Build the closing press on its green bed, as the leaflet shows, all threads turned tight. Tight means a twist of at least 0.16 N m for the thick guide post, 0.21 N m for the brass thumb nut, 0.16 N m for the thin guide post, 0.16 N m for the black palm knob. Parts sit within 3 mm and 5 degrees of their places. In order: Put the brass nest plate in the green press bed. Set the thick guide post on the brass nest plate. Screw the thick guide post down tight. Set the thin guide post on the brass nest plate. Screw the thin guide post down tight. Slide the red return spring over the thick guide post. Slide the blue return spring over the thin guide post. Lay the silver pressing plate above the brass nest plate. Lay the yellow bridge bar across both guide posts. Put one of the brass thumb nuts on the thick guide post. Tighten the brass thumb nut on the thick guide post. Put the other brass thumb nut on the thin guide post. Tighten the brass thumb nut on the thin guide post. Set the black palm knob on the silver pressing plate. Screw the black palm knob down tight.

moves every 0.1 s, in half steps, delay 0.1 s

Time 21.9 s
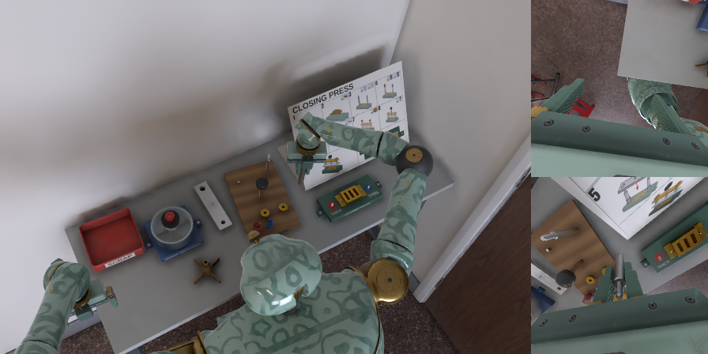C558 R547856473499600500599501517017e612787436 L405834359500600501591500542110e413751292

R598528452499472497500
R573528464498488499500
R544526476498496499500
R522516489
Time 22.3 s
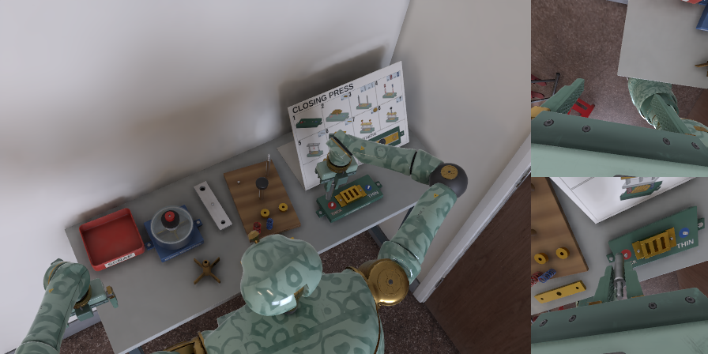C558 R565862465499600500594501535017e627791428 L405834359500600501591500542110e413751292

hold
hold
hold
R500504500503500499500
R500510500
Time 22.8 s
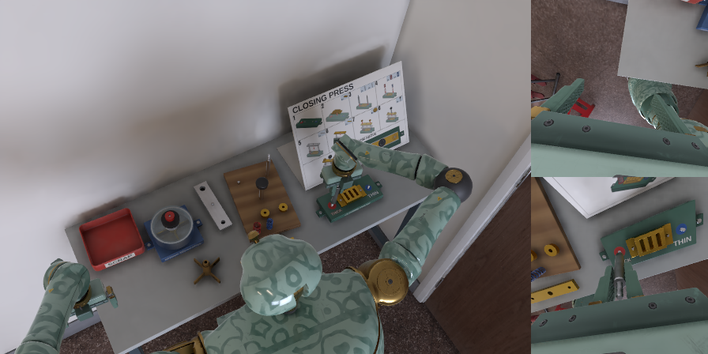C558 R567864464500600499594501535017e627792427 L405834359500600501591500542110e413751292

R499512497
R500510500
R500508500
R501506498
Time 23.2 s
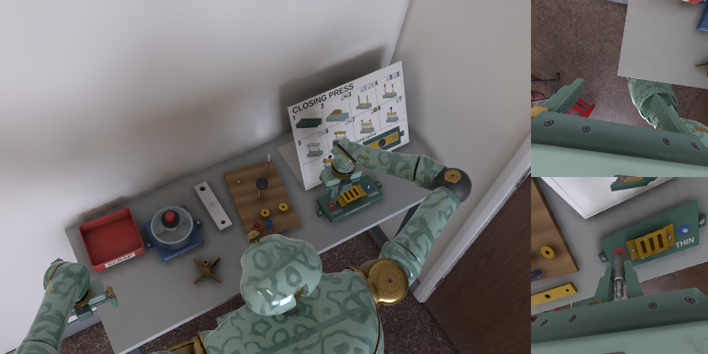C558 R566866464500600501594500535017e627793428 L405834359500600500591500542110e413751292

R501508498
R500508500
R500504500501500498500
hold
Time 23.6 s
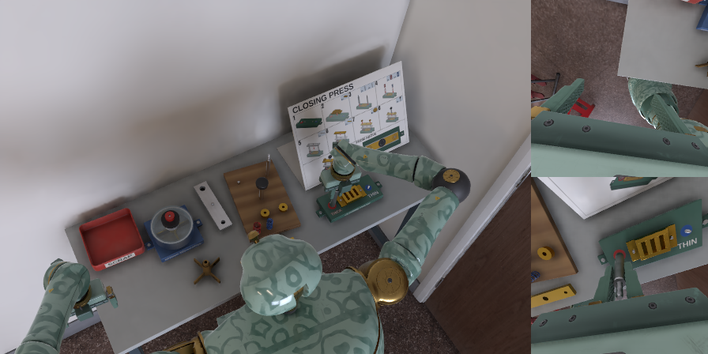C558 R566869464500600501594500535017e626793428 L405834359500600501591500542110e413751292

hold
R503500499500550500500
R503500499500600500500
R503500499500614500500e496504503
